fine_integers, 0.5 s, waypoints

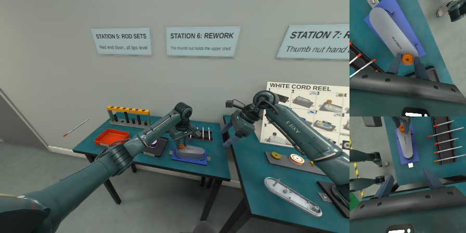R 538 -116 171, -1 44 -90, 100 2 0, 78. L 541 76 72, 0 0 -100, -70 72 0, 34. Base. Camera 116 19 530, 82 18 -55, 21 -98 0
53752,-11583,17136,-19406,-19860,-4488,7800,54060,7582,7222,-11795,29085,5,3441,0,0,0

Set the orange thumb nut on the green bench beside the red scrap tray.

53758,-11585,17150,-19406,-19861,-4489,7800,54078,7603,7255,4837,30991,-6,3441,-21,-12,0
